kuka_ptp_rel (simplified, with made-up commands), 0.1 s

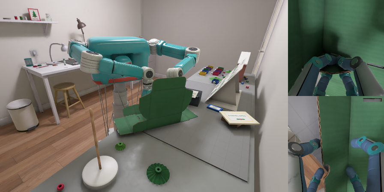R joints 91 13 -87 84 -97 70 -43, 411 74 29, 8 10 -99, 68 -73 -2, 65, tips 0 -42 123, 42 0 123, 0 37 124, -42 0 123. L joints 78 46 -79 94 -110 69 -62, 544 165 43, 29 -5 -96, -61 -78 -14, 1, tips 0 7 122, 7 0 122, 0 -7 122, -7 0 123. Torso joints 384. Base. Camera 1085 -282 464, -82 38 -43, 42 91 2

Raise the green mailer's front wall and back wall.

R: PTP_REL {A1 -0.02, A2 0.20, A3 -0.09, A4 0.56, A5 -0.29, A6 -0.03, A7 0.95}
R: GRIP(68.0)
L: PTP_REL {A1 0.66, A2 -0.37, A3 -0.95, A4 -0.93, A5 1.44, A6 -0.54, A7 -2.57}
L: GRIP(0.0)
